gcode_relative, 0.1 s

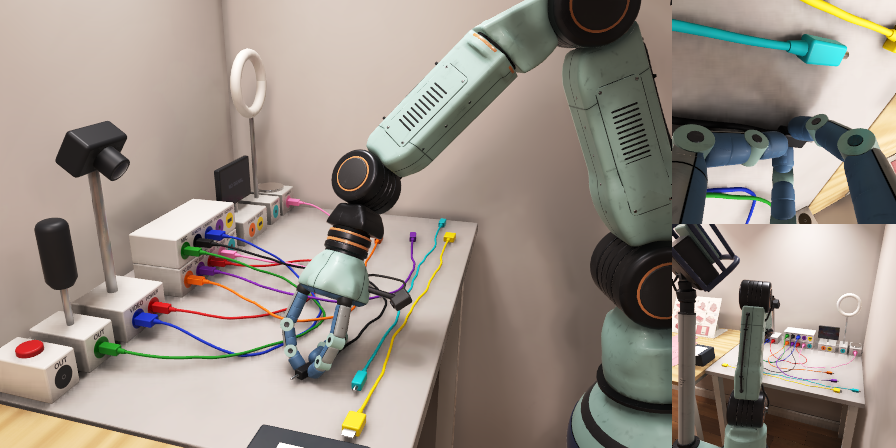R 395 234 12, 15 52 -84, 24 80 54, 5, tips 0 -6 132, 12 6 147, -12 6 146. Base. Camera 150 843 446, 30 -89 -35, -95 -32 -2

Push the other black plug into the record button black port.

G91 G1 X-0.5 Y-1.2 Z5.4 A-0.2 B-0.1 C-0.5 S0.0
